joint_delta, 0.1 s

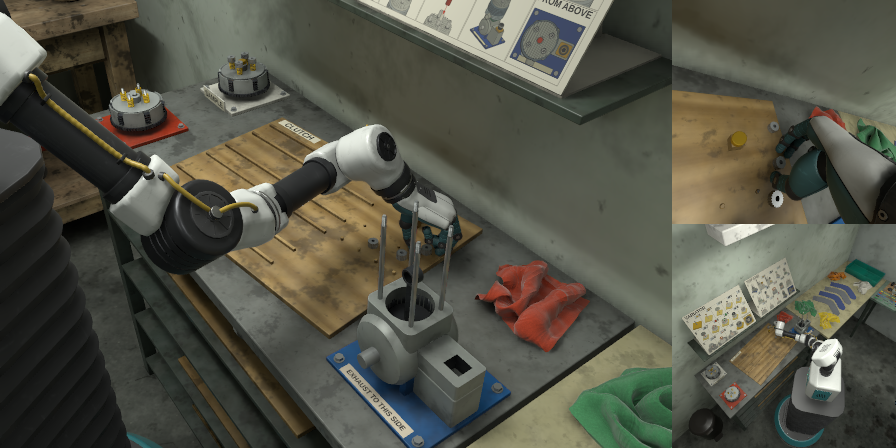R joints 5 43 73 9 -63 65, 398 -630 26, 0 0 -100, 40 -92 0, 26, tips 15 26 124, 24 67 126, 6 68 126, -10 40 66, -21 39 60. Torso joints 449. Base. Camera -483 -806 759, 74 28 -61, 36 -93 0

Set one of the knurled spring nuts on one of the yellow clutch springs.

R501499498499501499499t500502500i500497500m500497500r500500500l500500500 B500500500
